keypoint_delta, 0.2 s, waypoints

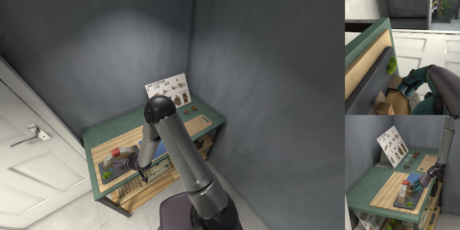R -313 751 332, -41 67 62, -84 0 -55, 57, tips 15 11 124, 24 82 125, 6 82 125, -10 40 66, -22 39 60. Camera 840, 0 71 71, 100 0 0

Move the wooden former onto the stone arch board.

R494511511489500494506500504t500505500i500495500m500495500r500500500l500500499
